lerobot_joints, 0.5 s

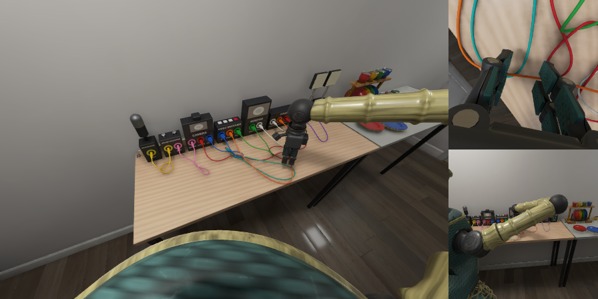R joints 126 51 50 123 -79 -75 -13, 603 -249 904, -3 -10 -99, 97 -24 0, 40. Torso joints 565. Base. Head 5 46. Camera 131 6 1415, 70 6 -72, 8 -100 0
{"j1.pos": 125.6, "j2.pos": 51.1, "j3.pos": 49.7, "j4.pos": 123.5, "j5.pos": -78.6, "j6.pos": -75.3, "j7.pos": -13.4, "grip.pos": 36, "t1.pos": 564.8, "forward.pos": 0.0, "left.pos": 0.0, "turn_left.pos": 0.0, "pan.pos": 4.5, "tilt.pos": 45.7}

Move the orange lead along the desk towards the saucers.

{"j1.pos": 125.1, "j2.pos": 51.1, "j3.pos": 49.2, "j4.pos": 123.5, "j5.pos": -79.3, "j6.pos": -74.5, "j7.pos": -13.4, "grip.pos": 13, "t1.pos": 564.8, "forward.pos": 0.1, "left.pos": 0.0, "turn_left.pos": 0.0, "pan.pos": 4.5, "tilt.pos": 45.7}
